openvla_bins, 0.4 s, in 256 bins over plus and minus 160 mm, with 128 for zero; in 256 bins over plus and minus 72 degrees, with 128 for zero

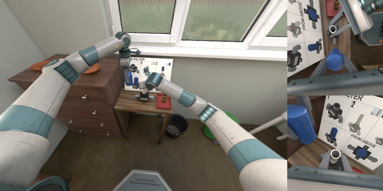R 0 -70 775, -23 5 97, 94 -23 24, 32. L -113 -125 712, 1 71 71, -1 71 -71, 55. Camera 620, 0 -71 -71

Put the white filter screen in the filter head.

128 130 131 128 128 128 0 128 128 128 128 128 128 91
